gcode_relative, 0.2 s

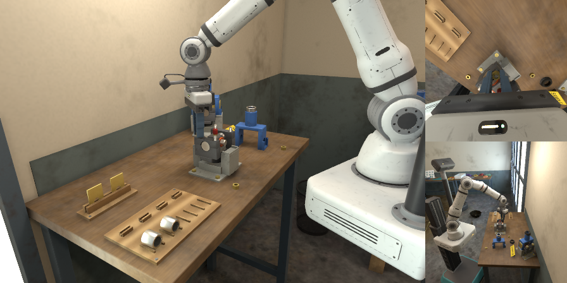R 428 347 133, 0 0 -100, 96 -26 0, 16. Base. Camera -253 770 407, 77 -53 -36, -57 -82 -2

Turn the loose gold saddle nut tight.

G91 G1 X0.5 Y0.0 Z-0.1 A0.0 B0.0 C-24.8 S0.0
